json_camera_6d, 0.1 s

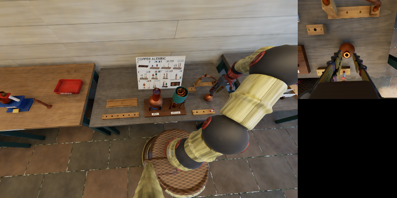R 549 -62 870, 0 47 88, 100 -6 3, 35. Base. Camera 873, 0 -47 -88
{"arm": {"position": [0.549, -0.062, 0.870], "rotation": [-0.069, -0.883, 0.465, 0.998, -0.060, 0.033], "gripper": 0.035}, "base": [0.000, 0.000, 0.000]}

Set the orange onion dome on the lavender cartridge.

{"arm": {"position": [0.546, -0.062, 0.870], "rotation": [-0.069, -0.883, 0.465, 0.998, -0.060, 0.032], "gripper": 0.035}, "base": [0.000, 0.000, 0.000]}
